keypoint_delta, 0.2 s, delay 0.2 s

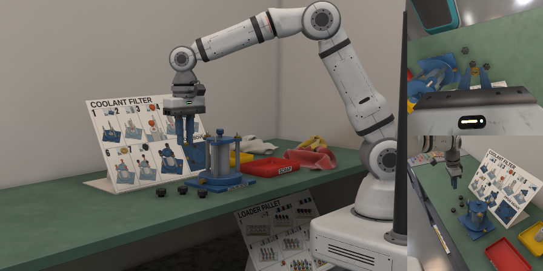R -54 236 1400, 1 100 0, -81 0 -58, 20. Camera 401, 0 16 99, 100 1 0

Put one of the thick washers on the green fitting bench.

R485606481477499510522499489
